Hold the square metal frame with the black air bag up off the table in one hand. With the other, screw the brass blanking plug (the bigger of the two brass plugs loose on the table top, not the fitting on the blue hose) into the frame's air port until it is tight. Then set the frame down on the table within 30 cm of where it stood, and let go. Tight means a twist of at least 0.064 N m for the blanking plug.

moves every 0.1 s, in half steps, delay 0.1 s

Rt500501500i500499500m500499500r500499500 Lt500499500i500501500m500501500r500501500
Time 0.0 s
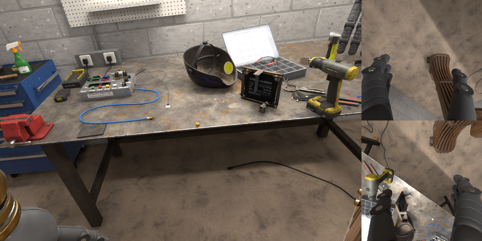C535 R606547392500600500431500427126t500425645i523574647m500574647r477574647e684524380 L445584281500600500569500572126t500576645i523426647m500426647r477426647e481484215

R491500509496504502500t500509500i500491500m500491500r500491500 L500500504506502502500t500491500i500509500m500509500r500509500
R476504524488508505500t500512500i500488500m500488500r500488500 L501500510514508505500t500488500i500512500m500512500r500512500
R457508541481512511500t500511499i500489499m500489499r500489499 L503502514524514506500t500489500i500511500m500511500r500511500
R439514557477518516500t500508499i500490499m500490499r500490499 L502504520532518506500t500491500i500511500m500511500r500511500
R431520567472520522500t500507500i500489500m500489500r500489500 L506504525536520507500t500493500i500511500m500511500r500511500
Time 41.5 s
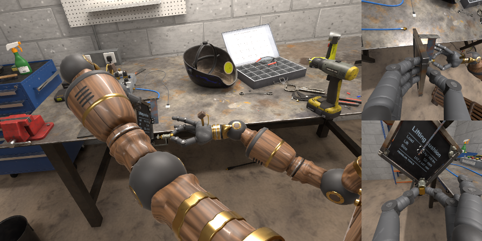C535 R479630415401508508509509599010t500486644i523581644m500514646r477579645e598637351 L449590406530581551595480477008t500515645i523493646m500490647r477491646e482572313

R500500498403508509500 L498492496
R502498498405508509500
R504498498415506507500
R504500498425506506500
R504500500435506505500 L502492500
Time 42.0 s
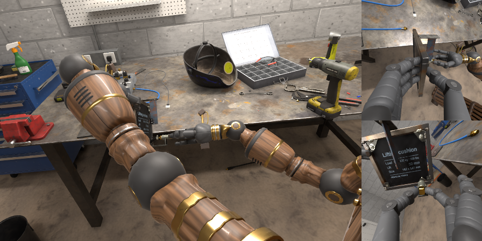C535 R478631415401508508511580559010t500486644i523581644m500514646r477579645e598637351 L448590406530581551595480477008t500515645i523493646m500490647r477491646e481572313

R504500500446506504500
R504498498456504505500 L500492496
R502498498462502503500
R504498496470502502500 Lm500513495r500508497
R504496496478502502500
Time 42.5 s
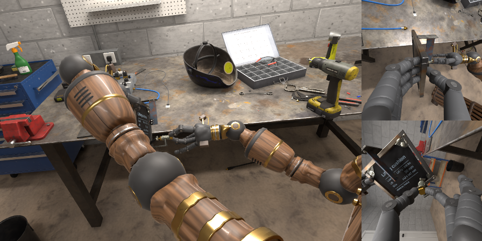C535 R478631414401508507510597522011t500485644i523581644m500514646r477579645e598637351 L448590405529581551595480477008t500515645i523492646m500490647r477492646e482572312

R504500500486502501500
L500494500
hold
hold
R504498498t500515493i500499500m500478490r500499500
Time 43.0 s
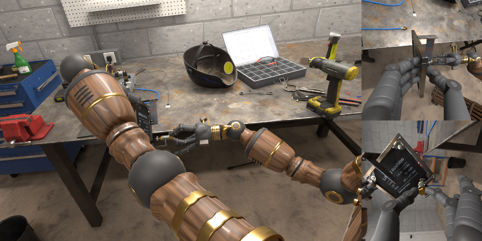C535 R478631415401508508510598516011t500485644i523581644m500514646r477579645e598637351 L449590406530581551595480477008t500515645i523492646m500490647r477492646e482571313

Rt500508498i500498500m500489496
Rt500484506i500497501m500509504r500498500
Rt500459506i500496501m500537506r500497501
R500496496t500445501i500496502m500554502r500497502 L500492494
Rt500455496m500547497
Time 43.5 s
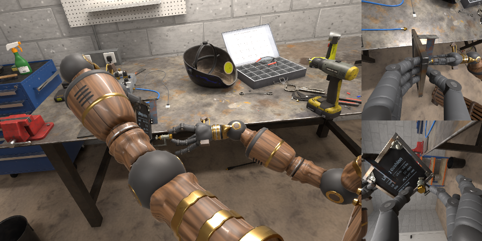C535 R479631415401509508510598516073t500454652i523576646m500545653r477576646e598637351 L449590406529581551595480477008t500515645i523493646m500490647r477491646e482571313

R498496496i500498501m500528494r500498501 L500496496
Rt500486495m500513495
R500498498m500506498 L500494498
R504496498t500500498i500495500m500498499r500496499
R520496496t500510499i500488500m500488500r500488500
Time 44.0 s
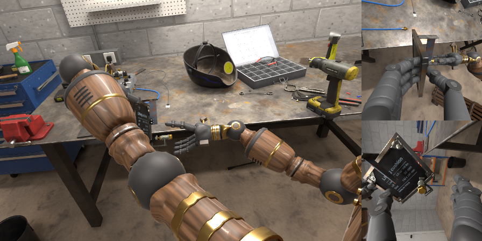C535 R478631415401509508510598516126t500427646i523573647m500573647r477572647e598637351 L448590406529581551595480477008t500515645i523493646m500490647r477491646e481572313

R534496497504498500500i500488500
R534502501518492495500t500510499i500489499m500489499r500489499
R522506506535484491500t500507499i500489499m500489499r500490499
R501512510549474488500t500506500i500489500m500489500r500489500 L502498500504502500500
R485512513559468487500t500505500i500487500m500488500r500488500 L502502498
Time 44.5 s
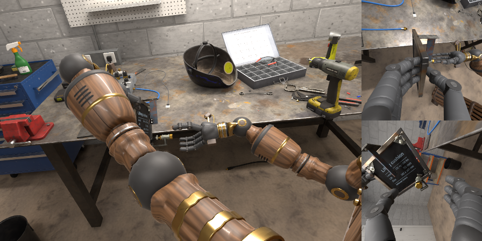C535 R484632415401514499512591540094t500441645i523553646m500553646r477554646e602636357 L449590406529581551595480476008t500515645i523493646m500490647r477491646e481572313

R481508515561464489500t500506500i500487500m500487500r500488500 L504502498504504498500
R483504515561462493500t500508500i500488500m500488500r500488500 L504500498506504498500
R487496515560460501500t500509500i500488500m500488500r500488500 L504500496506504498500
R489488513560458505500t500510500i500488500m500488500r500488500 L506502496506506498500
R493480510557458510500t500510500i500488500m500488500r500488500 L506502494506506498500
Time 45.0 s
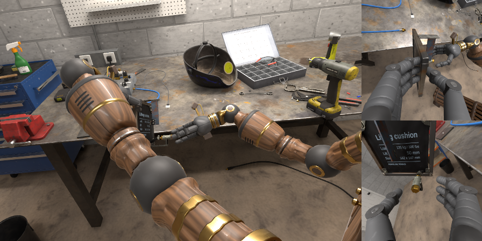C535 R479634419406524474491553584067t500451645i523535646m500535647r477536647e592627371 L449592406532579553594481472008t500515645i523493646m500490647r477491646e482574312

R497470508555458518500t500511500i500495500m500495500r500495500 L504500494506506498500
R503462510550458526500t500510500i500495500m500495500r500495500 L504502496506508498500
R507452513546460532500t500511500r500496500 L504504498506508498500
R511436513535468543500t500512500i500498500 L504506496508510499500
R517422511522476552500t500503499i500498500m500498500 L505506492510512499500
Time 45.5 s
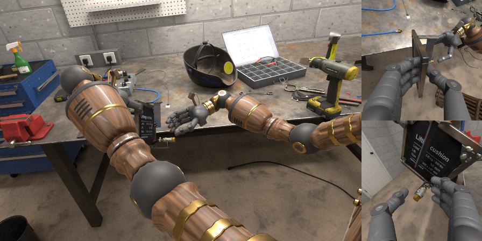C535 R480622422414516451451505587044t500465645i523527647m500527647r477528647e584615383 L450594406536576554592482464008t500515645i523493646m500490647r477491646e481576311

R527416516498490554500t500508498i500495499m500495499r500495499 L505506486512516499500
R532414523474504550500t500502499i500499500m500499500r500499500 L505506482512518499500
R532422527451510536500t500508498i500497499m500497499r500497499 L502506480512520499500
R526430524440506521500t500502501i500502501m500503501r500502501 L502504480514522499500
R493434508460494501500t500501501 L506500476516526499500
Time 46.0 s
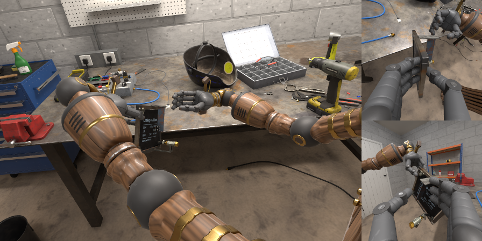C535 R487600428416470455451510586034t500472644i523524646m500524646r477525646e588615386 L451597402546571554584487447008t500515645i523493646m500490647r477491646e479579308

R457436489489480481500r500502500 L508496475514528499500
R440448475522474472500m500501500r500501500 L506494480512522499500
R442464471547474468500i500501500 L505492486508516499500
R456472475559474466500 L507494488506514498500
R472476478561472465500 L511490489506512498500
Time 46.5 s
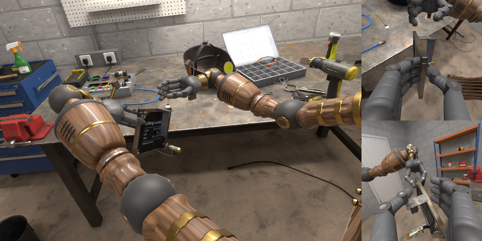C535 R474589423424503436436506576038t500471645i523527647m500527647r477527647e572595393 L453598398556567549572492431008t500515645i523492646m500490647r477491646e477579307

R487476481557472462500 L511490489506510498500
R495478484553474462500 L507492488504508498500
R497486484543480467500 L503494490504506498500
R497494484530486476500 L500494494504504498500
R499500486517492487500 L502494498
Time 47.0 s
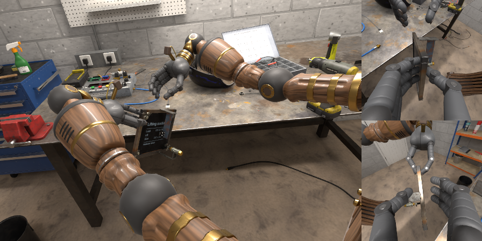C535 R472586419445550433422497562038t500471645i523527647m500527647r477527647e560575395 L455597396559566547567494426007t500515645i523492646m500490647r477491647e477579307

R501500492
R500500494502500498500
hold
R502498498 L502494498
Lm500514494r500508498
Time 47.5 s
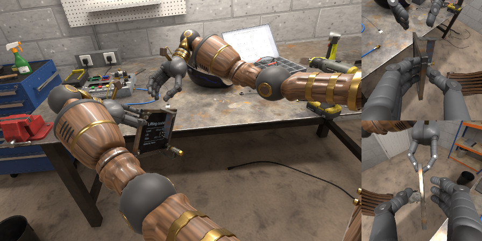C535 R472586418449556435420497560038t500471645i523527647m500527647r477527647e558573394 L455597396559566547567494426007t500515645i523492646m500490647r477491647e477579307

R502500498t500501500i500499500m500499500r500499500
R498510494500498500500t500504499i500497499m500498499r500498499
R493520485502498500500t500501500i500499500m500499500r500499500
R486522477t500504499i500497499m500498499r500498499 L500492496r500510497
R482524475t500500501i500499500m500499500r500499500 L500494500
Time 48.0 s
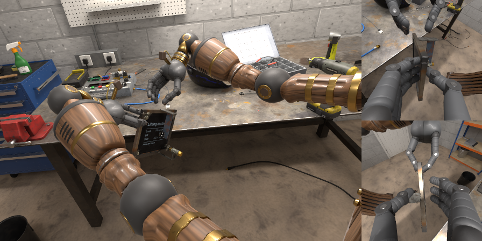C535 R470589416449556434420497559035t500473645i523525647m500526646r477526646e557574393 L455597395559566547567494426007t500514645i523492646m500489647r477490647e477579306

R482522477
R484518479t500499500i500501500
R489514481
R493508483
R497502488 L502494496
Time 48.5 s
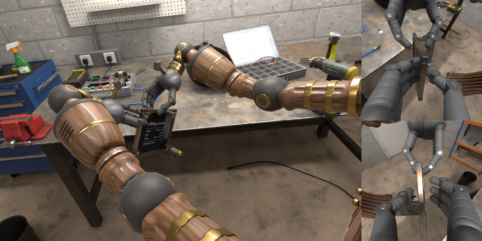C535 R466595410449556435420497560034t500473645i523525646m500525646r477525646e555579389 L455597396559566547566494426007t500514645i523492646m500489647r477490647e477578307

hold
hold
R502498498 L500494496
hold
Rt500504500i500496500m500497500r500497500 L498494496
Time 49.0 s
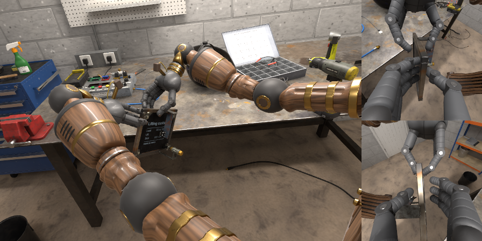C535 R466596410449556435420497560034t500473645i523525646m500525646r477525646e555580388 L455596396559566547566494425007t500514645i523492646m500489647r477490647e477578307

Rm500496500r500496500 L498496496
Rt500504500i500496500m500496500r500496500
Rt500504500i500496500m500496500r500496500
Rt500504500i500496500m500496500r500496500
Rt500504500i500496500m500496500r500496500
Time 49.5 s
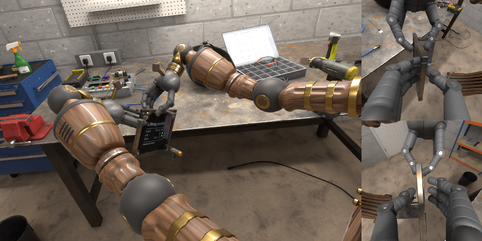C535 R465596410449556434420497559023t500479645i523520646m500519646r477519646e555579388 L455597396559566547567494426007t500514645i523492646m500489647r477490648e477579307

Rt500504500i500496500m500496500r500496500 L502494500t500477488r500511495
Rt500504500i500496500m500496500r500496500
Rt500504500i500496500m500496500r500496500
Rt500504500i500496500m500496500r500496500
Rt500504500i500496500m500496500r500496500 L502494496
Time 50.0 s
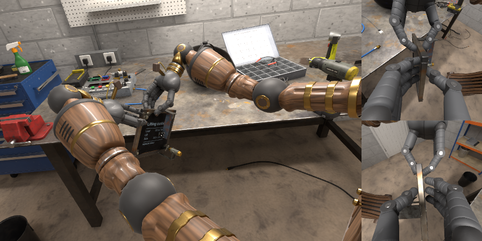C535 R465596410449556434420497559012t500484645i523514646m500514646r477514646e555579388 L455597396559566547567494426007t500514645i523492646m500490647r477490647e477578307

Rt500502500i500496500m500496500r500496500
Rt500499500i500495500m500498500r500496500
Ri500500499m500501500r500496500
Ri500501500r500496500 L502492496
Rr500495500 L502494498
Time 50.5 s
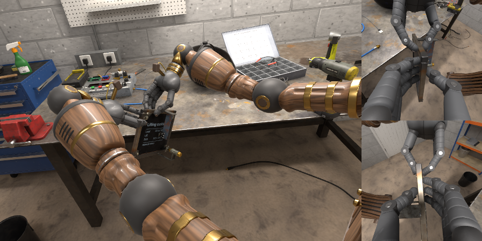C535 R465595409449556434420497559012t500483645i523512646m500513647r477509647e555579388 L455596395559566547567494426007t500514645i523492646m500490647r477490647e477579306

R502498500t500504498i500498499m500498499r500499499 L500496502
Rt500513495i500493498m500493498r500495498
Rt500514494i500493497m500492497r500495497
Rt500515494i500492497m500492497r500493497 L502494496
R502496496t500515494i500492497m500492497
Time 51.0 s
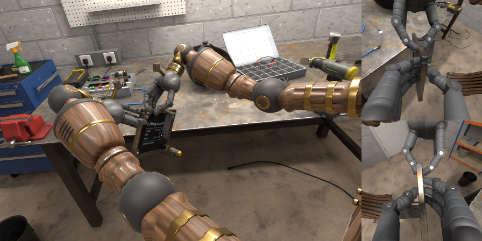C535 R465596410449556435420497560008t500486644i523511646m500511646r477507646e555580388 L455597396559566547566494425007t500514645i523492646m500490647r477490647e477578307

Rr500493497
R500498498 L500496496
hold
hold
L502496498500502500500t500483492i500514493m500511495r500508497
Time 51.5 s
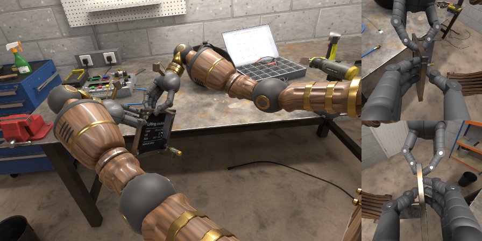C535 R465596410449556434420497560008t500486644i523511646m500511646r477507646e555580388 L455597396559566547566494426007t500514645i523492646m500490647r477490647e477579307

Lt500494498i500505498m500504499r500503499
R502496498 L502496496500500500500t500501500i500499500m500499500r500499500
R498496498 Lt500502500i500498500m500498500r500498500
L498498496t500503500i500497500m500497500r500497500
Lt500503500i500496500m500496500r500496500
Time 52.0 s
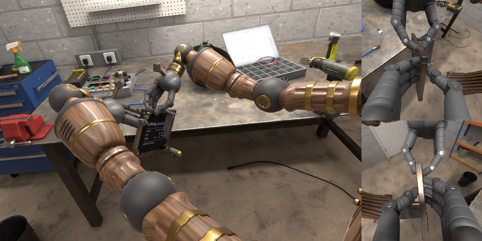C535 R465596410449556434420497559008t500486644i523510646m500511646r477507646e555579388 L455597396559566547566494425013t500517645i523489647m500487647r477488647e477578307

Rt500517492i500491496m500490496r500490495 Lt500512499i500485499m500487499r500486499
R502494498t500519491i500490496m500489496r500489495 Lt500512499i500485498m500486499r500485499
R502494498t500521489i500489495m500488495r500488494 Lt500509500i500484499r500488500
R504494500r500489495 L502498500i500492500
Ri500488495m500488495 Li500497501
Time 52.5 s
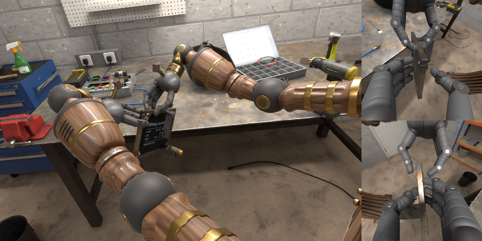C535 R465596409449556435420497559007t500486644i523510646m500511646r477506646e555580388 L455597396559566547566494425038t500529645i523472646m500473646r477473647e477578307

Rt500519491i500490496m500489496r500490496 L502498498
Rt500516493i500492497m500490496r500492497
Rt500514494m500491497 L501492490i500501500
R504492498t500517492i500491497m500490496r500491496 L497486488
R511486515502504496500t500515493i500492497m500491496r500492496 L493484487
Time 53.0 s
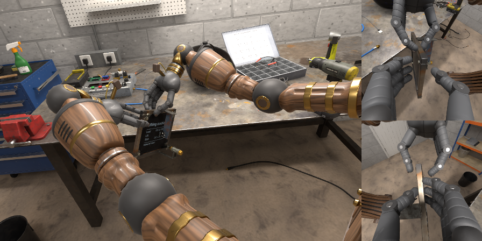C535 R465596409449556435420497559008t500486644i523510646m500511646r477507646e555580388 L455595394559566547566494425039t500529645i523472647m500472646r477472647e477578306

R521478536503510490500 L491484487
R532468555505516486500t500516493m500490496r500491496 L489482485
R539454567505520482500t500517492i500491497 L489480481
R544442574506522480500t500519490i500490496m500488495r500490495 L486482473
R546440576506522480500t500522489i500489495m500487494r500488494 L482488469
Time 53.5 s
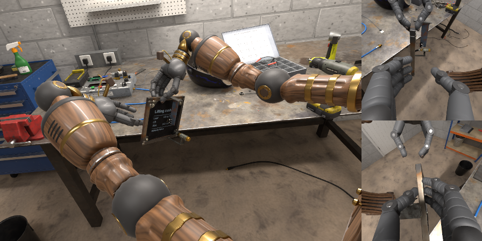C535 R474587425448566445430504571007t500486644i523510646m500511646r477507646e558571395 L451591390559566547566494425039t500529645i523472647m500472646r477472647e474578304

R550446578506522480500 L482492471
R554452578506522480500i500490496 L486496475
R560462579508524481500 L493496485
R568472577509524483500 L501494492
R572490576511522483500
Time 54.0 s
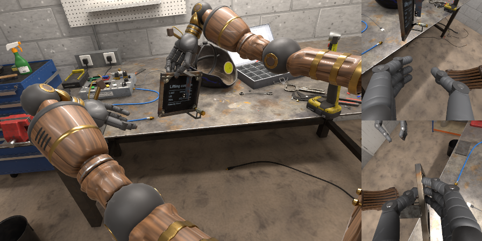C535 R489577448450577461449510585007t500486644i523509646m500511646r477507646e565554402 L448590386559566547566494425039t500529645i523472647m500472646r477472647e472579302

R570506576513520485500 L500500496
R569520574513520485500 L498500498
R569530570515520483500
R571536564515518483500
R570538558515516485500 L502498496
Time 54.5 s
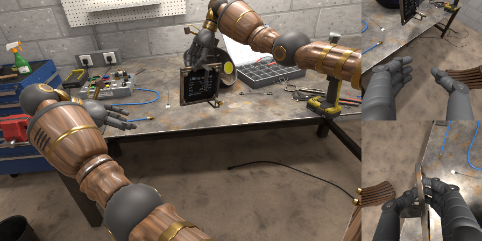C535 R508585469456588480466505594007t500486644i523509646m500511646r477507646e573555407 L447590385559566547566494425039t500529645i523472647m500472646r477472647e472579302

R561540547515512487500
R549540536513510489500 L502498498
R534536523509508493500
R521530512506504494500
R510516503
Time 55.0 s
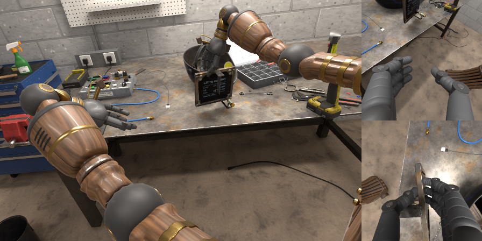C535 R519597479462592492475498597007t500486644i523509646m500511646r477507646e579566409 L448590386559566547566494425039t500529645i523472647m500472646r477472647e472579302

R504502498
R502494496500500498500
R502494496500500496500
hold
R502490496 L502496496
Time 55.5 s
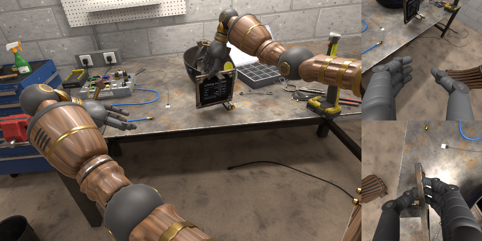C535 R519598478463593492474498597007t500486644i523509646m500511646r477508646e579566409 L448590385559566547566494425039t500529645i523472647m500472646r477472647e472579301

R504492498
R502494500
hold
hold
Rt500521489i500491497r500486493 L502496496
